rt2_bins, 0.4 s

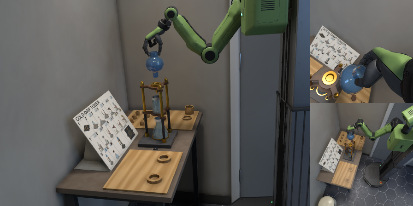R 555 -184 457, 0 -1 -100, 99 -11 0, 36, tips 15 20 124, 25 71 126, 6 72 125, -10 42 56. Base. Camera 390 1552 780, 10 -94 -32, -99 -8 -8

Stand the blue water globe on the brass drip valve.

0 125 172 131 130 128 172 198 129 128 128 128 128 128 128 128 128 127 129 128 128 128 128
